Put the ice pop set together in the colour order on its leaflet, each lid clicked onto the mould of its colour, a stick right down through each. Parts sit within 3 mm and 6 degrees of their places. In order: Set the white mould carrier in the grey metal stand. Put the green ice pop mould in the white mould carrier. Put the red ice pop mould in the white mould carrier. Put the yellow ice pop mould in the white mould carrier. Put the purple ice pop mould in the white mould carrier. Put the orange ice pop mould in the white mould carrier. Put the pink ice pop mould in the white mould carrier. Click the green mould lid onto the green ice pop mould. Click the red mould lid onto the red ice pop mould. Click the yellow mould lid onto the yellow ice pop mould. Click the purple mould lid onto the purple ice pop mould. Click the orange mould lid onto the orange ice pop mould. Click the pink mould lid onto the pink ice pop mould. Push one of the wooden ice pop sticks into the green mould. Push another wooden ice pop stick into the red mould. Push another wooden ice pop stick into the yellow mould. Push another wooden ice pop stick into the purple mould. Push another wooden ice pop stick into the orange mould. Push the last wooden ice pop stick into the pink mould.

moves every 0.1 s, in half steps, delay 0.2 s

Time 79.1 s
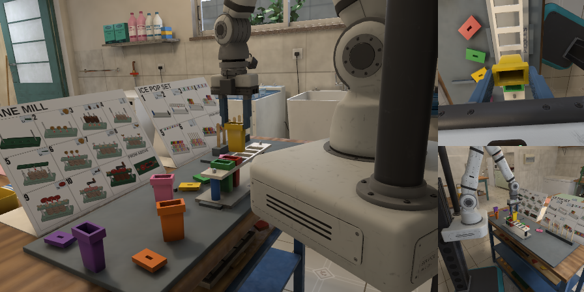C515 R508545455500600500586500448051e543409417

R498528499
R498544499
R499554502
R500556500
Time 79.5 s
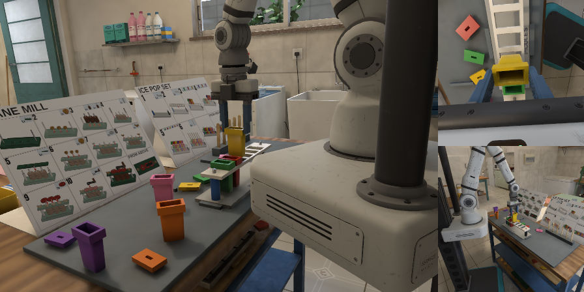C515 R508549455500600500586500448051e541410419

R500552500
R500542500
R500534500
R500522500
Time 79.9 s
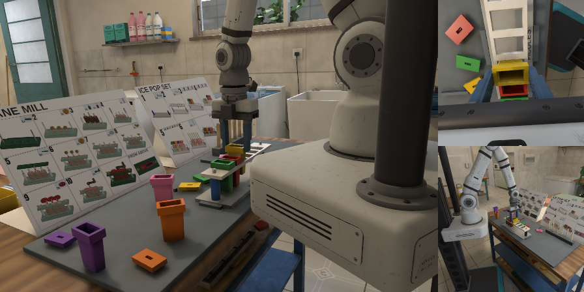C515 R508561455500600500586500448051e533416428

R500512500
R500504500
hold
hold
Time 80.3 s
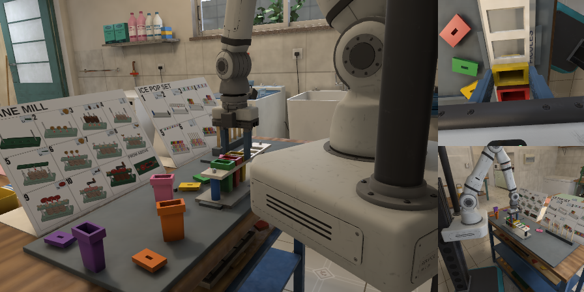C515 R508565455500600500586500448051e530419432

hold
R500502500500500500515
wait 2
R501500498
hold
